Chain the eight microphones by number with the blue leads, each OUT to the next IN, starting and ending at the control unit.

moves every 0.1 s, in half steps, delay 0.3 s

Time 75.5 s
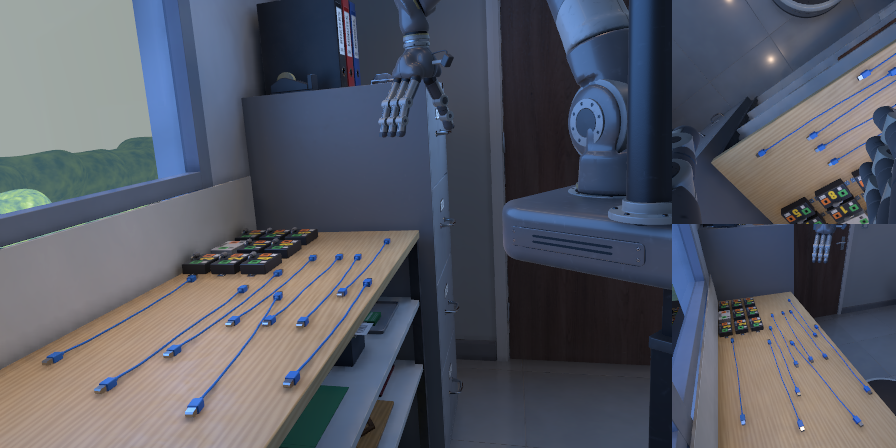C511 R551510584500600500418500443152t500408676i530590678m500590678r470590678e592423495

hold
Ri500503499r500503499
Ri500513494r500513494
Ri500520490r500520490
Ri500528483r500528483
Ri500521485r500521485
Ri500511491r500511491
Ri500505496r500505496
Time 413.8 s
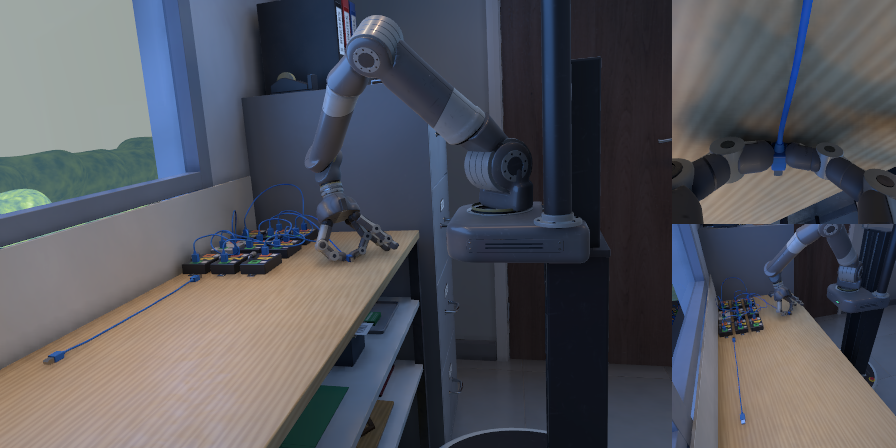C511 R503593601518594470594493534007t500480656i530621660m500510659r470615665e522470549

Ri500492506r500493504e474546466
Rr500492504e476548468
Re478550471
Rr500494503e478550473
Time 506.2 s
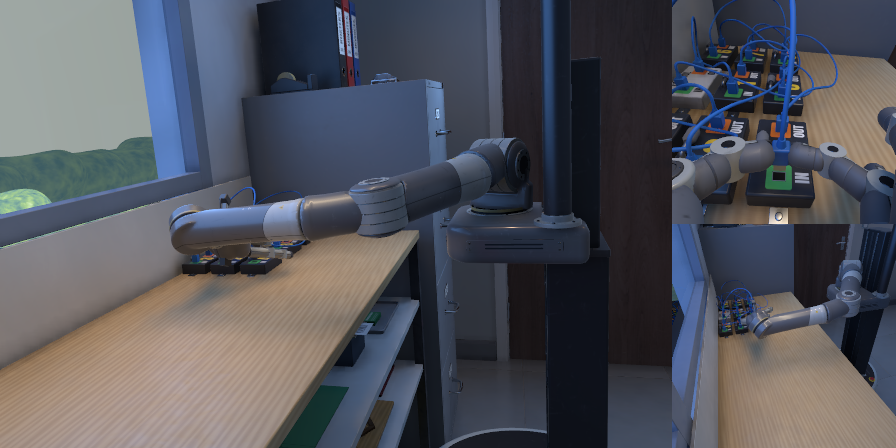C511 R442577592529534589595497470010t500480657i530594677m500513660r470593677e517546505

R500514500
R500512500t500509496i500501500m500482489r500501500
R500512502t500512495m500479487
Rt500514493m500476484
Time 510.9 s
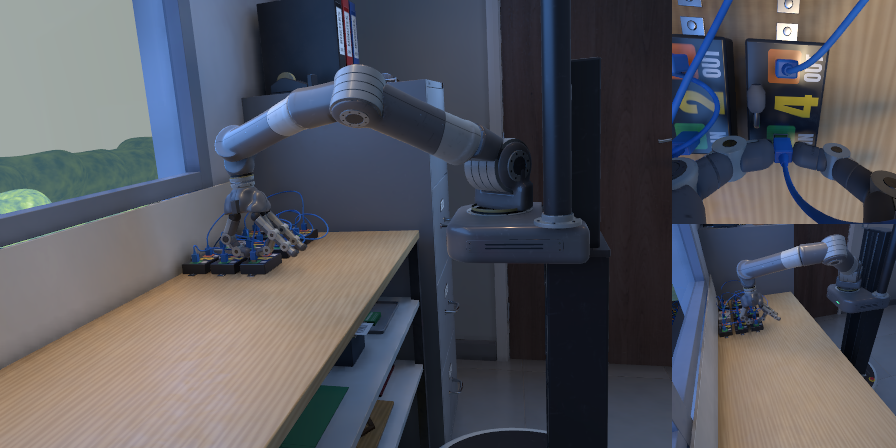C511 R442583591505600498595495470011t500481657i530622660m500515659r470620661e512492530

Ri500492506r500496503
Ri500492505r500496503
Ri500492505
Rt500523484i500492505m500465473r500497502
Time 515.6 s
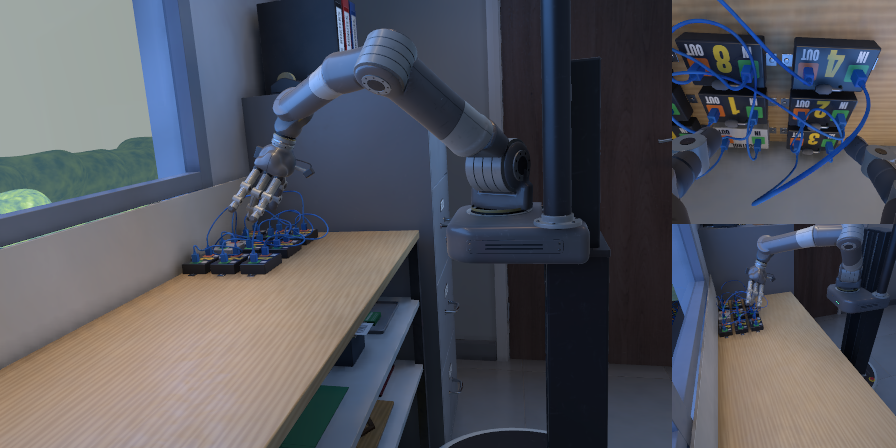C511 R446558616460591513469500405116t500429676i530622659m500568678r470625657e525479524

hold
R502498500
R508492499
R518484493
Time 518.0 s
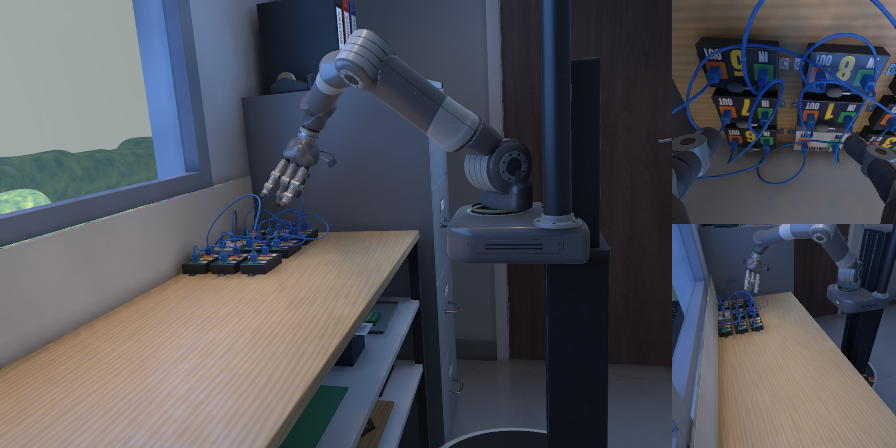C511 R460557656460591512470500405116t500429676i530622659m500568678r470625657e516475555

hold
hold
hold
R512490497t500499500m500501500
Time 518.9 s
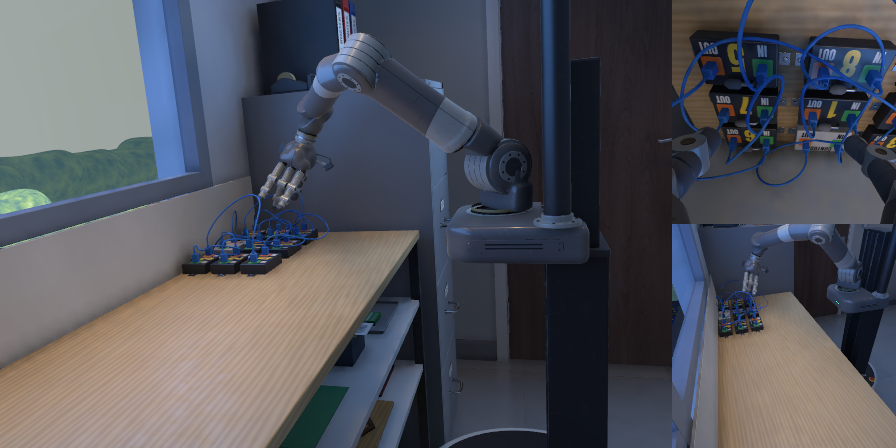C511 R462555655460591513470500405117t500428676i530622659m500568678r470625657e519473553

R587466459493500482500e534480462
R589478453492500475500
R585486453492500475500
R577490457494500476500
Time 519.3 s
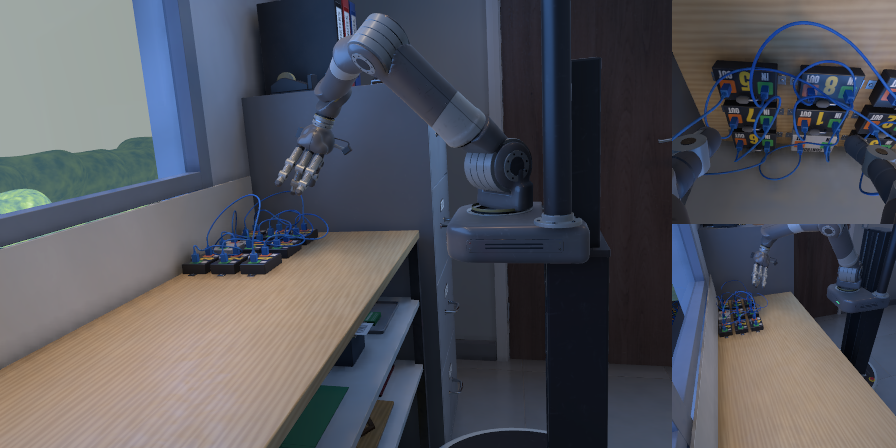C511 R481544647465593511470500405117t500428676i530622659m500569678r470625657e528465545

R558494468495500480500
R535496480495500488500
R517498491496500494500
hold
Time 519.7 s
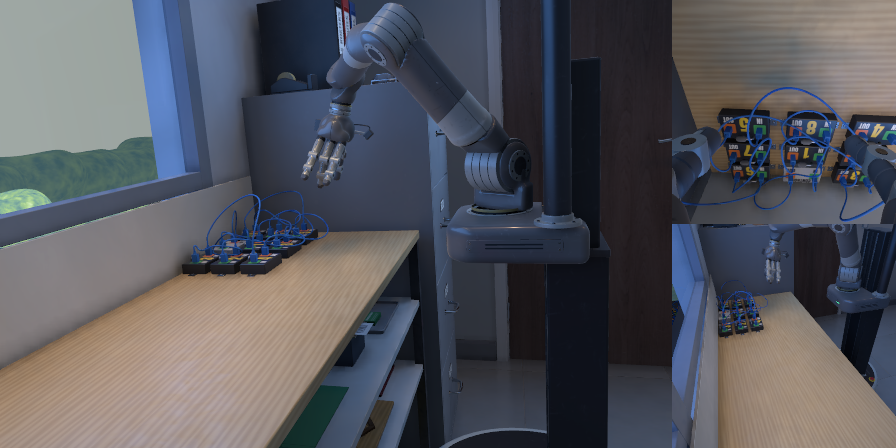C511 R497542638479598507470501405117t500428676i530622659m500569678r470625657e533464537

hold
hold
hold
hold
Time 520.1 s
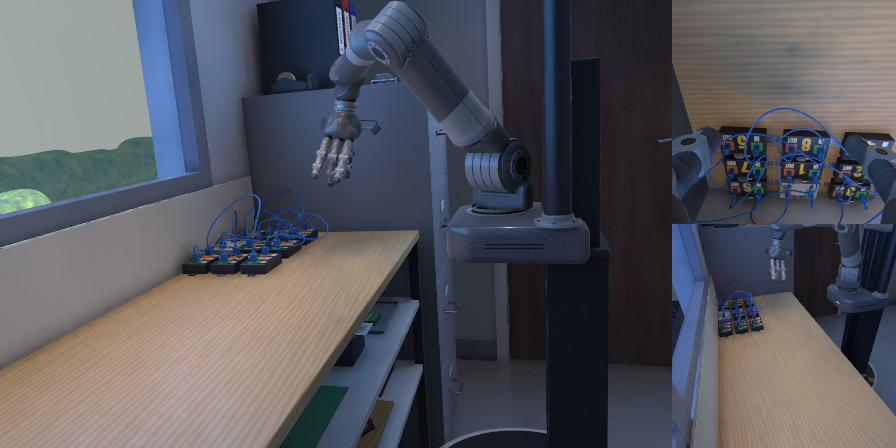C511 R500541636483598505470500405117t500428676i530622659m500569678r470625657e533464537

hold
hold
hold
hold
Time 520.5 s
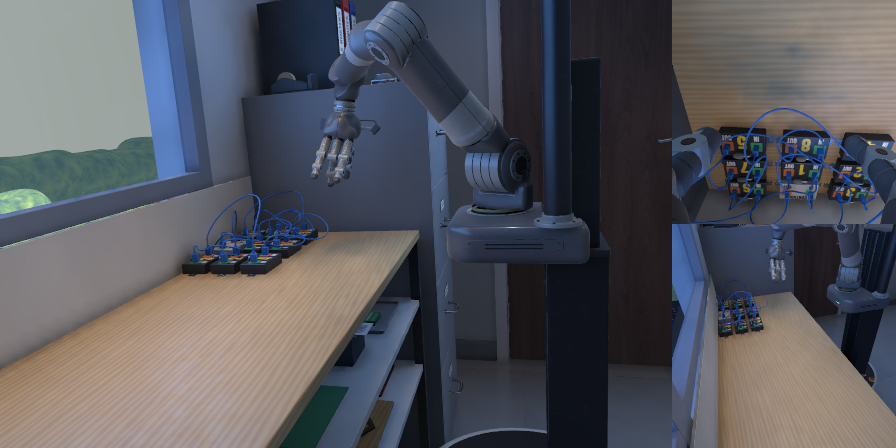C511 R500542636483598505470500405117t500428676i530622659m500569678r470625657e533464537

hold
hold
hold
hold
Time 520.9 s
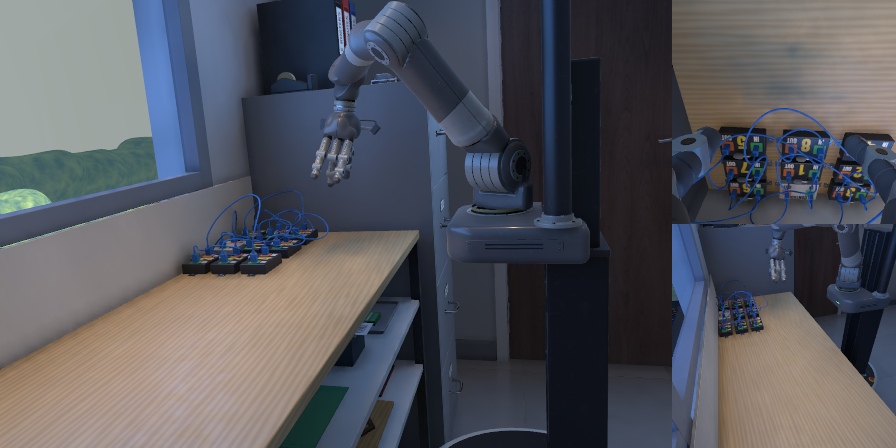C511 R500542636483598505470500405117t500428676i530622659m500569678r470625657e533464537

done
